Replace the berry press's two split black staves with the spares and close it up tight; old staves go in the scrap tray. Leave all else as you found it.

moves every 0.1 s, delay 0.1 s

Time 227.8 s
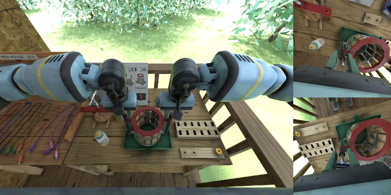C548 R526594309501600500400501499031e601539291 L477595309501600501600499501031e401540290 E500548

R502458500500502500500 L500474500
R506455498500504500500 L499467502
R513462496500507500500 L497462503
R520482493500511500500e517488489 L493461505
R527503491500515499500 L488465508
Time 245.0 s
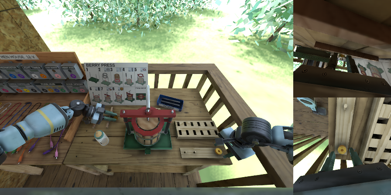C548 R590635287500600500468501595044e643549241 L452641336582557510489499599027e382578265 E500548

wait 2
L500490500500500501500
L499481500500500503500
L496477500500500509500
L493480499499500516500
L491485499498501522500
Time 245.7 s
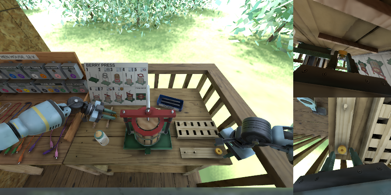C548 R590635287501600500468501595044e643549241 L451636336578562510489499599027e379573265 E500548

L490492499498501525500
L489496499498501526500e505467518
L488498499498500527500e509471519
L487499499498500527500
L487500498498500527500
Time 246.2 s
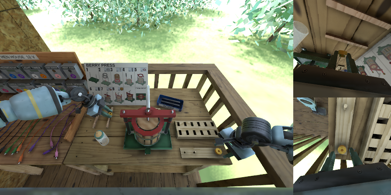C548 R590635287501600500468501595044e643549241 L446631335543590506490497600027e379556273 E500548

L487500499498501526500
L488501499498501526500
L487501499498500527500
L488501499498500527500
L488502498498501527500
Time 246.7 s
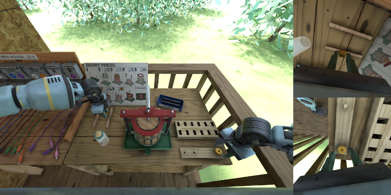C548 R590635287501600500468501595044e643549241 L439631334495600503492497600027e389548283 E500548

L488504498497501526500e536496520
L488507499497500525500
L489510499498500523500
L493514498498500517500
L496513500499501510500
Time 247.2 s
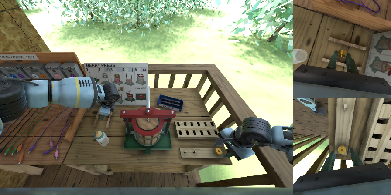C548 R590636287501600500468501595044e643549241 L432635334451587498494499600027e407549292 E500548

L499509499
L500504499500500501500
hold
hold
hold
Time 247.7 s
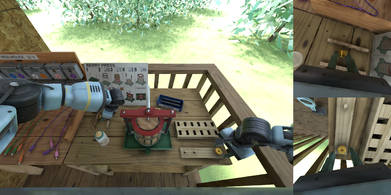C548 R590636287501600500468501595044e643549241 L431639334443582497494499600027e412552294 E500548

L499504500
L499509500
L500510500
L500507500
L500503500
hold
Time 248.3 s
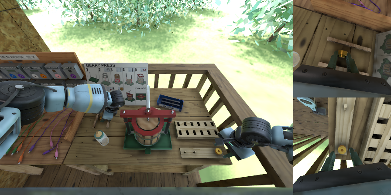C548 R590636287501600500468501595044e643549241 L431642334443582497494499600027e413554293 E500548

hold
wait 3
L500500500500500500516
hold
hold
hold
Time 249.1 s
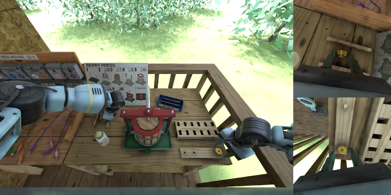C548 R590636287501600500468501595044e643549241 L431642334443582498494499600043e413554294 E500548

L500498500
L500489500500500499500
L500480500500500497500
L499475500501500490500
L499476500501500483500
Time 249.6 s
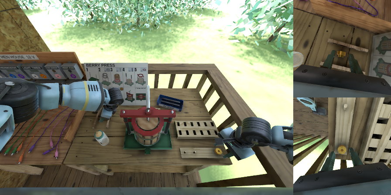C548 R590636287500600500468501595044e643549241 L431637333446584498494499600043e411551293 E500548

L499482500501500477500
L499490500501500475500
L499494500501500473500
L500496500501500473500
L500498500501500473500
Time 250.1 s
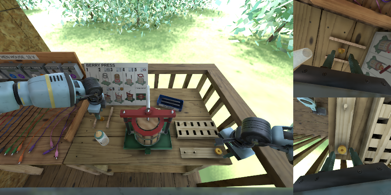C548 R590636287500600500468501595044e643549241 L431629334487599500494499600043e390546283 E500548

L500500500501500473500
L499500500501500473500
L499501500501500473500
L500502500501500474500
L499503500502500474500
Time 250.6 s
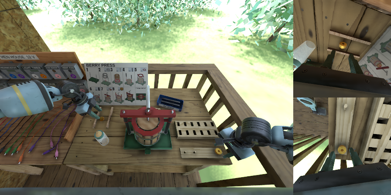C548 R590635287500600500468501595044e643549241 L431629334536593503494499600043e375552270 E500548

L499506500502500475500
L498510500501500477500
L499514500501500483500e502518496
L500515500501500490500
L501510499
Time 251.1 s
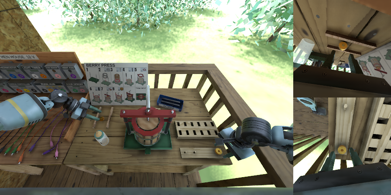C548 R590635287501600500468501595044e643549241 L430634334568573505494499600043e373562262 E500548

hold
hold
L500500500
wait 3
L501508499
L502515499
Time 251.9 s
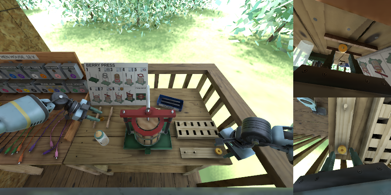C548 R590635287501600500468501595044e643549241 L430635333569572505494499600043e373564263 E500548

L502515499
L501510501500500499500
L500506500
hold
hold
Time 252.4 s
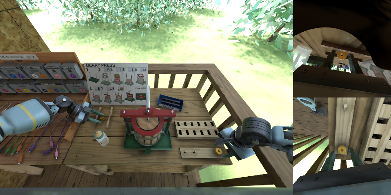C548 R590635287501600500468501595044e643549241 L431641333570571505494499600043e375567263 E500548

L500500500500500500460
L500500500500500500460
L500500500500500500460
hold
hold
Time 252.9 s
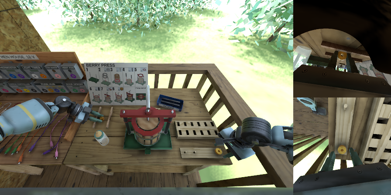C548 R590635287500600500468501595044e643549241 L431642333570571505494499600026e375568263 E500548

hold
L500490500500500501500
L500479500500500502500
L500472501500500507500
L501472500499500513500
L500477500498500519500
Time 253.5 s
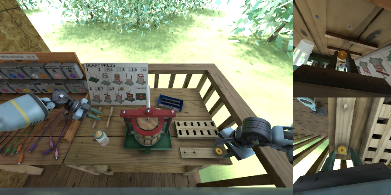C548 R590635287501600500468501595044e643549241 L431633333565576505494499600026e373563263 E500548

L500484500498500522500
L499490500498500524500
L499494501498500525500e513477520
L499496501498499525500
L499497500498499525500
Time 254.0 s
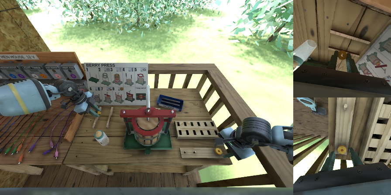C548 R590635287501600500468501595044e643549241 L430626333527596502494500600026e375550269 E500548

L498498500498500525500
L498499500498500525500
L498500500498500525500
L498500500499500525500
L499501500499500525500
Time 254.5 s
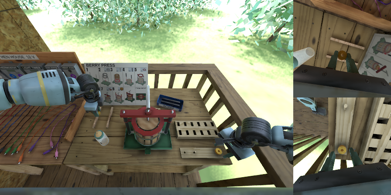C548 R590635287501600500468501595044e643549241 L429626333482598498493500600026e387544282 E500548

L499502500499499525500
L499505500498499524500e542502521
L500509500498500524500
L500515500499500522500
L500521500499500519500
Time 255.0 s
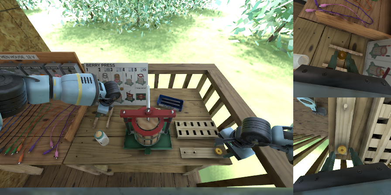C548 R590635287501600500468501595044e643549241 L429629333440580495492500600026e408545293 E500548

L500522500499500512500
L500519500500500505500
L500511499
L500504499500500500500
hold
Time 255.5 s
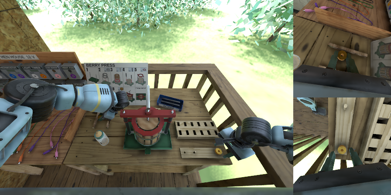C548 R590635287501600500468501595044e643549241 L429638333429570494491499600026e420554295 E500548

L500500500
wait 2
L500505500
L500510500
L500511500500501500500
L500507500
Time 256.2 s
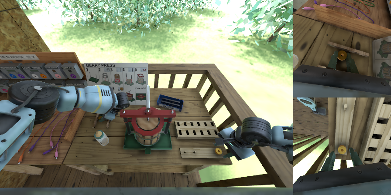C548 R590635287501600500468501595044e643549241 L429641333429570494491499600026e421556295 E500548

L500504500
L500502500
hold
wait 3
L500501500500500500518
hold
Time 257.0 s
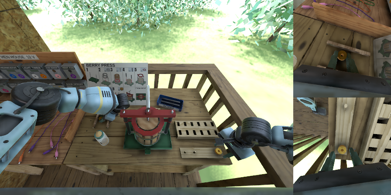C548 R590635287500600500468501595044e643549242 L429642333429570495492499600026e422557295 E500548

hold
hold
L500498500
L500491500500500499500
L500481500500500498500
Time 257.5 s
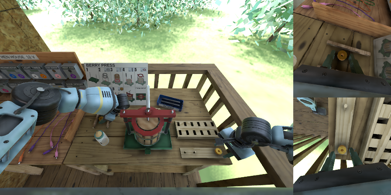C548 R590635287500600500468501595044e643549241 L429642333429570495492499600044e422557295 E500548

L500473500501500494500
L499471500501500489500
L499477500501499483500
L500487500501499479500
L500495500502500477500
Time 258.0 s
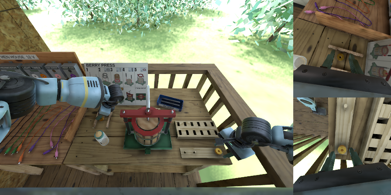C548 R590635287500600500468501595044e643549241 L428630333441581496492499600044e409546293 E500548

L500500500502500476500
L500503500502500477500
L501506500501500477500
L501512500501500478500
L500517500502500481500
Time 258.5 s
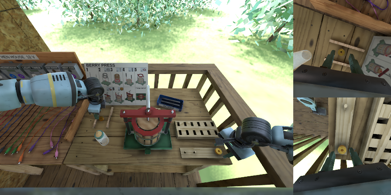C548 R590635287500600500468501595044e643549241 L429629333480598499492499600044e390545283 E500548

L500519500501500487500
L500517500501500493500
L501511500
hold
hold
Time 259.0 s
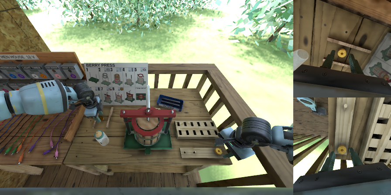C548 R590635287500600500468501595044e643549241 L429638333501600501492499600044e384551278 E500548

hold
hold
R499506500 L500505500499500500500
R499512499 L501511500e505502504
R500513500 L501513500
R500511500 L500511500
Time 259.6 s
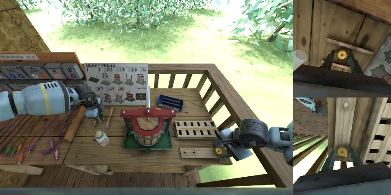C548 R590638287501600500468501595044e642550242 L429640333500600500492500600044e385551279 E500548

R500506500
hold
L500500500
R500500500500500500460 L500500500500500500460
R500500500500500500460 L500501500500500500460
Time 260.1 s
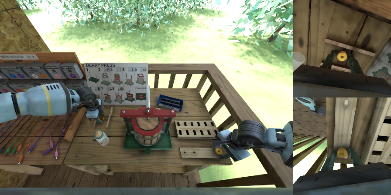C548 R590641287501600500468501595043e642551243 L429642333500600501492499600044e386552279 E500548

R500500500500500500464 L500500500500500500460
L500500500500500500472
hold
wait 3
R500491500 L501488500
R499479500500499500500 L501474500500499500500
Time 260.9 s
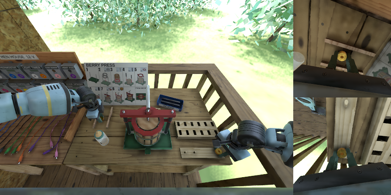C548 R590640287501600499468501595026e642551243 L429642333500600500492500600026e386552279 E500548

R497464501500497500500 L503457499500494500500
R494455502500494500500 L507448497500488500500
R488449505500490500500 L512443495500480500500
R483450507500485500500 L515447492499474500500e497474498
R478454509500480500500 L518453490499468500500e500477500
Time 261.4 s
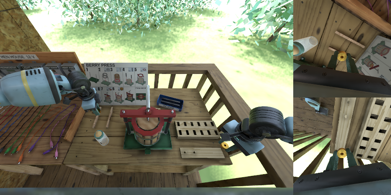C548 R586619289500600500457500590026e643546240 L433617332500600501469499595026e382542277 E500548

R475460509500477500500e492489525 L520460490499465500500e504480501
R472464510500475500500e489487530 L522465489500462500500e506482502
R470467511500473500500e485489533 L523468489500459500500
R468471512500471500500e482491535 L524473487500458500500
R467474512500471500500e479491536 L524476487500458500500
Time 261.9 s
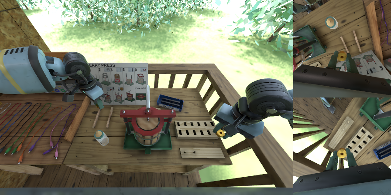C548 R571598294501600500421501561026e638541253 L444598326500600501416500554026e383532278 E500548

R466477512500470500500e478490535 L524478488500457500500
R465479512500469500500e476490534 L525480487499455500500
R465481513500469500500e475490532 L526480487500455500500
R464482513500468501500 L526483487500455500500
R464483513500468500500 L525483487500455499500
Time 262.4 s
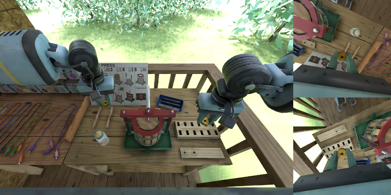C548 R553587300501600500400501509026e626535272 L458587319500600501403500477026e389524281 E500548

R465484512500468500500 L525484488500455499500
R464485512500468500500 L525485488500455500500e518483506
R464487512500468500500 L526487487500454500500e520483506
R466492512500469501500 L525491487500455500500e519484505
R470498510500472501500 L523496488500459499500e518488505
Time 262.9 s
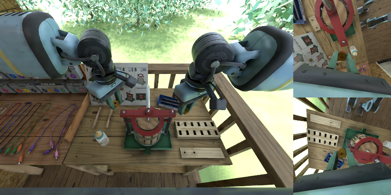C548 R534579307501600500413501451026e608532286 L471579312500600501452501412026e398516284 E500548

R479504507501481500500 L517503492500469499500
R488509504501490500500 L510509495499482500500
R495507502500495500500 L504507498499492500500
hold
hold
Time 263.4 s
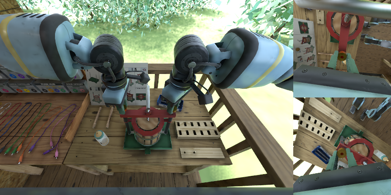C548 R525581309501600500428501430026e599533291 L478581309500600501490501401026e404514287 E500548

hold
L500500500
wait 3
R501502500500500501500 L499502499
R501505500 L499505499501500500500
R501506500 L499506499
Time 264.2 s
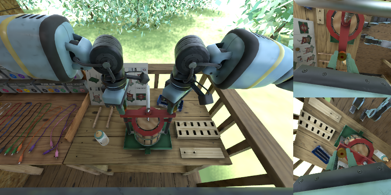C548 R526582309501600500428501430026e600533291 L477582309500600501489501401026e404514287 E500548

R501506500 L500506500
L500504500
hold
hold
hold
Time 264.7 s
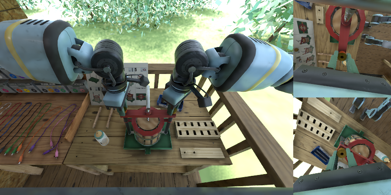C548 R526584309501600500428501430026e600535291 L477584309500600501489501401026e404515287 E500548

hold
R501499500500523500500e502497499 L500500499501522500500
R501499500500546500500 L499500499501545500500
R501499500500555500500e501494499 L499500499501555500500
R502499500499556500500 L499500500501556501500
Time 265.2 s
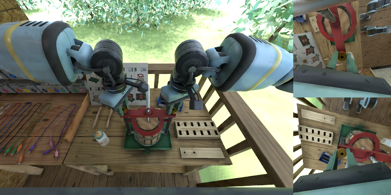C548 R526584310500600500406501466026e600534291 L477584308500600501450501413026e403516287 E500548

R502500499499557500500 L499500500501557501500e499505501
R502500499499556500500 L499500500501556501500
R502500499499556500500e501496499 L499500500501555501500
R501500499499556500500 L499500500501555501500
R501500498499556500500 L499500500501556501500
